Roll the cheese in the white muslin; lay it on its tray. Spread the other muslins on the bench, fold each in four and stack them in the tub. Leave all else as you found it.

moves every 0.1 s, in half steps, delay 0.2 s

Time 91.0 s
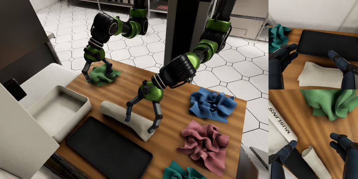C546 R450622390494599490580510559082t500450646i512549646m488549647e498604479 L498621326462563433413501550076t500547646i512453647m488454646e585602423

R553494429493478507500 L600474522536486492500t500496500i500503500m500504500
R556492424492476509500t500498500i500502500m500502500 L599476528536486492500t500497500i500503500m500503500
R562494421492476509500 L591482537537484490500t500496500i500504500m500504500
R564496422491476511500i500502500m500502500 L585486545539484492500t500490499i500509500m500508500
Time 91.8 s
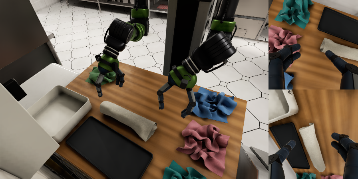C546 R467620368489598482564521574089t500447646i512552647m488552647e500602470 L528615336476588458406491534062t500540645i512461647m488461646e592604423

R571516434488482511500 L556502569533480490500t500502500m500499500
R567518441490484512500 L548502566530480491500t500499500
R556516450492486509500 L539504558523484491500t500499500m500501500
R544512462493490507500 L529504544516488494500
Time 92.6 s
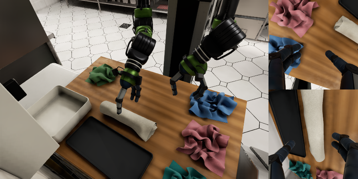C546 R485625350483594471549534580091t500445646i512553647m488553647e506600464 L542616354490598481401492514060t500539645i512462647m488462647e596605430

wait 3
R500506500t500501500i500498500m500499500
R499516497t500505500i500495500m500496500
R499528494t500501500i500498500m500499500
R497538493t500506500i500494500m500494500
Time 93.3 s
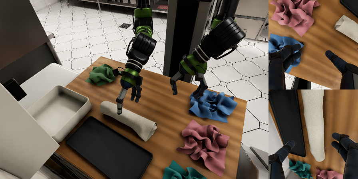C546 R485625350483594470549534580091t500445646i512553647m488553647e506600464 L542616354490598482401493513060t500539645i512462647m488462647e596605430

R495548492500498500500t500502500i500499500m500498500
R495554490t500504500i500496500m500496500
R494556491t500501500i500499500m500499500
R494552491t500503500i500496500m500497500
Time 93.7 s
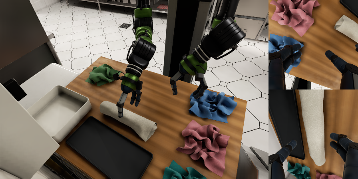C546 R485630348483594470549534580081t500450646i512548646m488549647e506600464 L542616354490598482401493513060t500539645i512462647m488462647e596605430

R495542492t500501500i500499500m500499500 L501500503
R498532496t500503500i500497500m500497500
R499518497t500500499i500501500m500501500
Rm500501500
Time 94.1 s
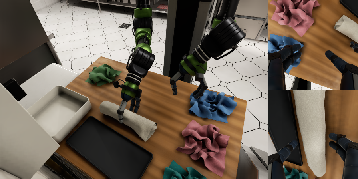C546 R484639347483594471548534581077t500452646i512546646m488547647e505600464 L542616354490598482401493513060t500539645i512462647m488462647e596605430

Rt500499500m500501500
hold
hold
Rt500505500i500495500m500495500
hold
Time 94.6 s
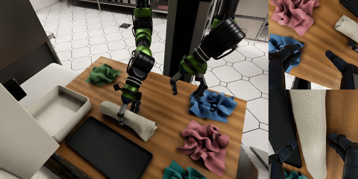C546 R484641346483594470548534581077t500452646i512546646m488547647e505600463 L542616354490598482401493513060t500539645i512462647m488462647e596606430

Rt500505500i500495500m500495500
Rt500505500i500495500m500495500
Rt500505500i500495500m500495500
Rt500505500i500495500m500495500
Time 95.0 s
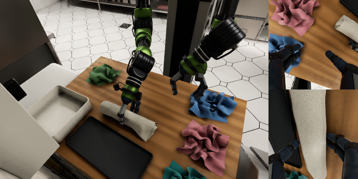C546 R484641346483594470548534581067t500457646i512541646m488542647e505600463 L542616354490598482401493513060t500539645i512462647m488462647e596606430

Rt500505500i500495500m500495500
Rt500505500i500495500m500495500
Rt500505500i500495500m500495500
Rt500505500i500495500m500495500
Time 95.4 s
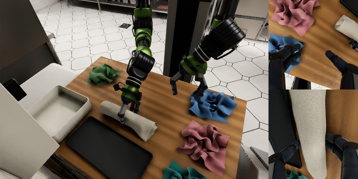C546 R484641346483594470548534581056t500463646i512536647m488536647e505600463 L542616354490598482401493513060t500539645i512462647m488462647e596606430

Rt500505500m500495500
Rt500501500i500495500m500494500
hold
Rm500494499
Rt500501499i500494499m500494499
Rm500494499
